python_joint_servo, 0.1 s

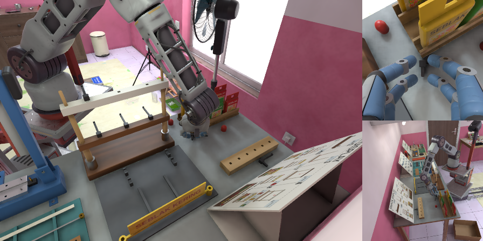R joints 2 47 99 35 52 -50, 812 96 45, -18 47 -87, 93 36 -1, 16, tips 18 -16 147, 18 16 147, -18 16 147, -18 -16 147. Torso joints 415. Base. Camera 946 -460 572, -24 73 -64, 95 32 1
arm.servo_j([0.037, 0.821, 1.736, 0.618, 0.913, -0.866])
arm.gripper.move(0.016)
arm.move_thumb(0.018, -0.016, 0.147)
arm.move_index(0.018, 0.016, 0.147)
arm.move_middle(-0.018, 0.016, 0.147)
arm.move_ring(-0.018, -0.016, 0.147)
torso.move(0.415)
base.move(0.000, 0.000, 0.000)

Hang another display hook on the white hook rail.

arm.servo_j([0.026, 0.837, 1.746, 0.636, 0.885, -0.882])
arm.move_middle(-0.018, 0.015, 0.147)
